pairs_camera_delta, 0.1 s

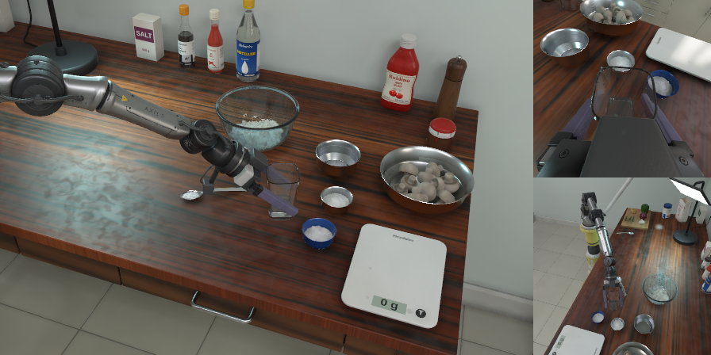R 47 40 1178, 73 49 47, 8 63 -77, 73. Camera 815, 3 -78 -63

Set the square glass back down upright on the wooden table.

position x=-1 y=+1 z=+1 rotation rx=-0.1 ry=-0.1 rz=+0.1 grip=+7
